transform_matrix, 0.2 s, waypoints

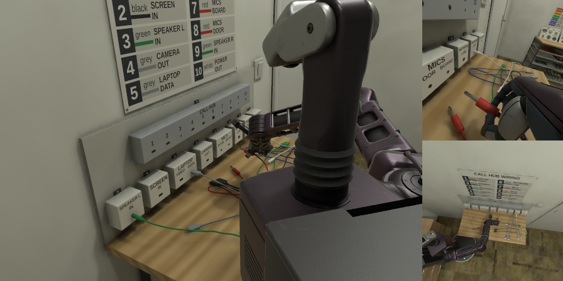R 677 -132 944, 36 28 -89, 62 -78 0, 4, tips 15 27 90, 15 49 91, 5 38 52, -8 35 47, -18 35 42. Base. Camera -241 188 1422, 90 -18 -40, -22 -97 -5
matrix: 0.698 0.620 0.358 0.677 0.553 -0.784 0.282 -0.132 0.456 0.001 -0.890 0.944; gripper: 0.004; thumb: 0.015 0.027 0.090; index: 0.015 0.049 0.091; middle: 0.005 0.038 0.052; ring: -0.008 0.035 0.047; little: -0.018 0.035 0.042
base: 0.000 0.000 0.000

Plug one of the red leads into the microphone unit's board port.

matrix: 0.698 0.620 0.358 0.677 0.553 -0.784 0.282 -0.132 0.455 0.001 -0.890 0.943; gripper: 0.000; thumb: 0.016 0.036 0.086; index: 0.017 0.040 0.086; ring: -0.008 0.036 0.047
